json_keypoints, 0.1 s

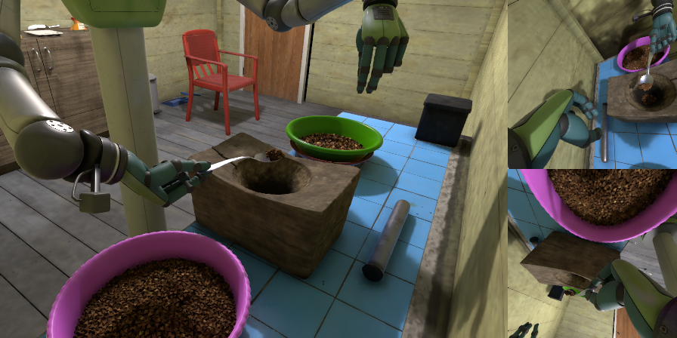R 640 -92 183, 11 99 11, -14 13 -98, 0, tips 15 40 124, 17 51 125, 6 45 63, -10 43 56, -22 42 51. L 713 218 306, 1 1 -100, -71 70 0, 23, tips 15 -28 125, 23 -66 126, 6 -66 125, -10 -40 66, -21 -39 59. Camera 1055 -327 448, -67 56 -48, 62 78 4
{"right": {"points": [627.4, -210.5, 169.6, 641.5, -93.1, 192.8, 638.6, -90.6, 173.2], "thumb": [15.3, 40.2, 123.7], "index": [17.0, 51.0, 125.1], "middle": [6.4, 44.8, 62.6], "ring": [-9.9, 43.3, 55.6], "little": [-21.9, 42.2, 50.7]}, "left": {"points": [712.3, 216.8, 425.8, 697.6, 232.7, 305.8, 728.2, 202.5, 305.8], "thumb": [14.8, -27.9, 124.5], "index": [23.4, -66.0, 125.7], "middle": [6.5, -65.8, 125.1], "ring": [-9.6, -39.9, 65.6], "little": [-21.1, -38.7, 59.2]}}

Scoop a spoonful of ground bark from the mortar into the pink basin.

{"right": {"points": [628.1, -222.1, 171.6, 643.0, -104.7, 193.8, 640.3, -102.3, 173.8], "thumb": [20.9, 63.7, 113.4], "index": [21.2, 28.0, 113.4], "middle": [6.5, 44.8, 62.6], "ring": [-10.0, 43.5, 55.4], "little": [-21.5, 42.1, 50.7]}, "left": {"points": [712.4, 216.8, 425.8, 697.6, 232.7, 305.8, 728.3, 202.4, 305.8], "thumb": [14.7, -27.8, 124.6], "index": [23.4, -66.1, 125.7], "middle": [6.4, -65.9, 125.1], "little": [-20.8, -38.8, 59.3]}}
